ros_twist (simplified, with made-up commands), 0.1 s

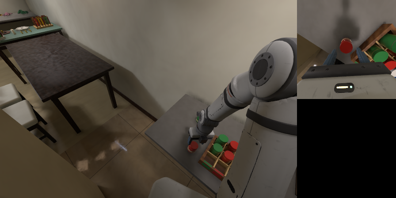R 411 85 100, 0 0 -100, 46 -89 0, 64. Base. Camera -2 185 773, 64 30 -71, 42 -91 0

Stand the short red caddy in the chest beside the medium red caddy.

twist: {linear: {x: 0.004, y: -0.003, z: -0.019}, angular: {x: 0.00, y: 0.00, z: 0.00}}
gripper: {position: 0.064}
cmd_vel: {linear: {x: 0.000, y: 0.000}, angular: {z: 0.00}}
